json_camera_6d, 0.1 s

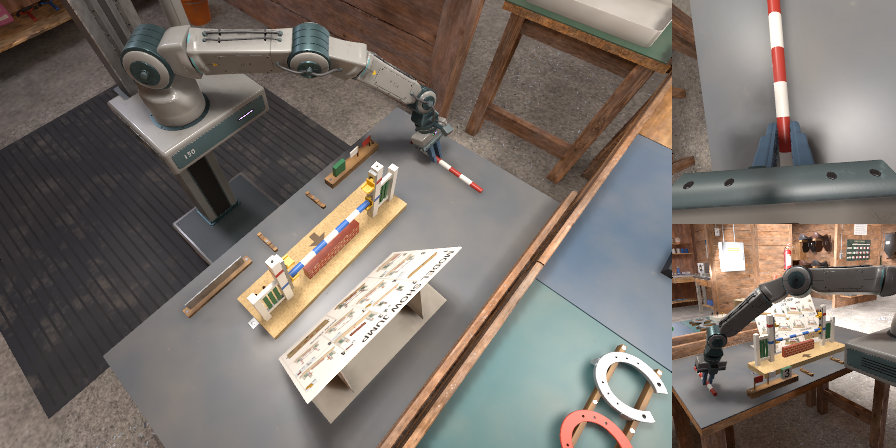R 328 -222 1155, 40 60 70, -72 67 -16, 14. Base. Camera 1686, -3 -49 -87
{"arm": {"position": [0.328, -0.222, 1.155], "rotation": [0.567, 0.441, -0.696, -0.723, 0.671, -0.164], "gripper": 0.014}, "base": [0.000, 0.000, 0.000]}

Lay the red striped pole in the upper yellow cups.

{"arm": {"position": [0.326, -0.227, 1.145], "rotation": [0.562, 0.445, -0.697, -0.726, 0.670, -0.158], "gripper": 0.000}, "base": [0.000, 0.000, 0.000]}
